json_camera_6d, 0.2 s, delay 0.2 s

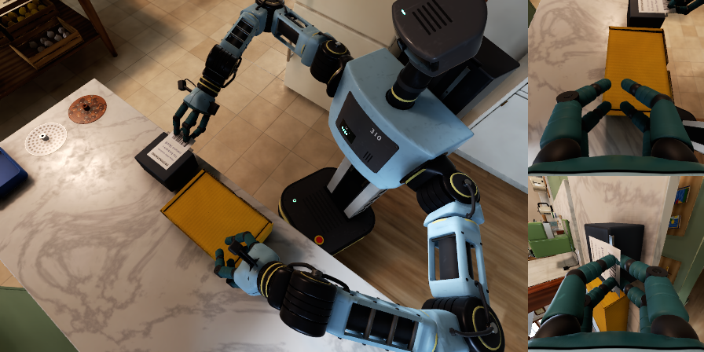R -225 -117 752, -52 83 22, 33 -5 94, 0, tips 19 -7 131, 19 7 131, -19 7 131, -19 -7 131. L -68 158 551, -59 -8 80, 59 -72 36, 12, tips 18 14 131, 19 -14 131, -19 -14 131, -19 14 131. Base. Camera 1616, 3 -43 -90
{"right": {"position": [-0.225, -0.117, 0.752], "rotation": [-0.789, -0.563, 0.245, 0.327, -0.048, 0.944], "gripper": 0.000, "thumb": [0.019, -0.007, 0.131], "index": [0.019, 0.007, 0.131], "middle": [-0.019, 0.007, 0.131], "ring": [-0.019, -0.007, 0.131]}, "left": {"position": [-0.068, 0.158, 0.551], "rotation": [-0.551, -0.688, -0.472, 0.591, -0.721, 0.362], "gripper": 0.012, "thumb": [0.018, 0.014, 0.131], "index": [0.019, -0.014, 0.131], "middle": [-0.019, -0.014, 0.131], "ring": [-0.019, 0.014, 0.131]}, "base": [0.000, 0.000, 0.000]}

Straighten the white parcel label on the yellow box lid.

{"right": {"position": [-0.228, -0.122, 0.730], "rotation": [-0.789, -0.563, 0.246, 0.329, -0.050, 0.943], "gripper": 0.000, "thumb": [0.019, 0.005, 0.125], "index": [0.019, -0.010, 0.121], "middle": [-0.019, -0.011, 0.121], "ring": [-0.019, 0.012, 0.120]}, "left": {"position": [-0.068, 0.158, 0.551], "rotation": [-0.551, -0.688, -0.472, 0.591, -0.721, 0.362], "gripper": 0.012, "thumb": [0.018, 0.014, 0.131], "index": [0.019, -0.015, 0.131], "middle": [-0.019, -0.014, 0.131], "ring": [-0.019, 0.014, 0.131]}, "base": [0.000, 0.000, 0.000]}
